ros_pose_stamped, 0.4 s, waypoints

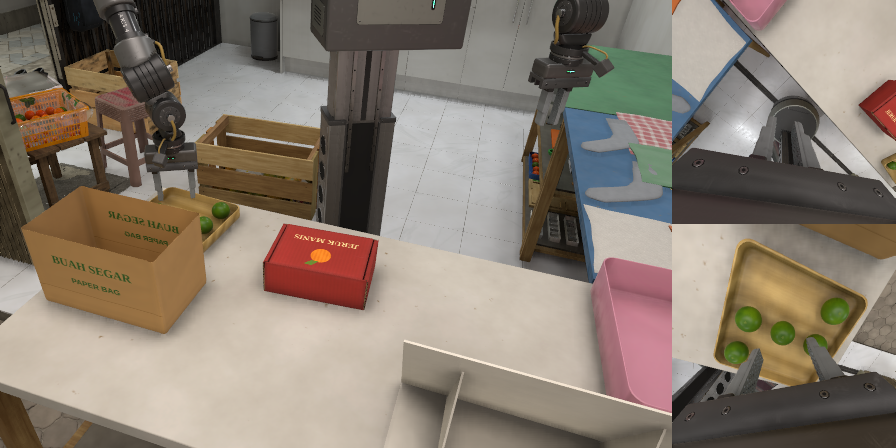R 217 -546 866, 0 0 -100, 0 -100 0, 62. L 459 221 1122, 0 0 -100, 2 -100 0, 22. Base. Camera 1322 -483 1533, -79 24 -57, 25 97 6
right_pose: {position: {x: 0.2167, y: -0.5465, z: 0.8661}, orientation: {x: -1.000, y: 0.001, z: -0.002, w: 0.001}}
right_gripper: {position: 0.0617}
left_pose: {position: {x: 0.4587, y: 0.2206, z: 1.1223}, orientation: {x: -1.000, y: -0.012, z: -0.001, w: 0.000}}
left_gripper: {position: 0.0223}
base: {forward: 0.0000, left: 0.0000, turn_left: 0.000}

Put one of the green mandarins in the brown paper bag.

right_pose: {position: {x: 0.2152, y: -0.5461, z: 0.7912}, orientation: {x: -1.000, y: 0.002, z: -0.002, w: 0.001}}
left_pose: {position: {x: 0.4587, y: 0.2205, z: 1.1222}, orientation: {x: -1.000, y: -0.012, z: -0.001, w: 0.000}}
base: {forward: 0.0003, left: 0.0000, turn_left: 0.000}
